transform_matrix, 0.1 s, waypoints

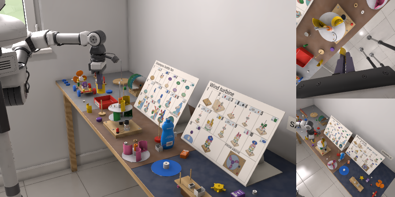R 631 -68 236, 0 -1 -100, -80 -60 0, 4. Base. Camera -276 -1149 698, 71 61 -35, 65 -76 0
matrix: 0.599 -0.801 0.003 0.631 -0.801 -0.599 -0.007 -0.068 0.008 0.001 -1.000 0.236; gripper: 0.004
base: 0.000 0.000 0.000

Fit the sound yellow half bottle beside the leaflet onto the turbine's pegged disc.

matrix: 0.589 -0.808 0.000 0.637 -0.808 -0.589 -0.010 -0.070 0.008 0.006 -1.000 0.235; gripper: 0.006
base: 0.000 0.001 0.001
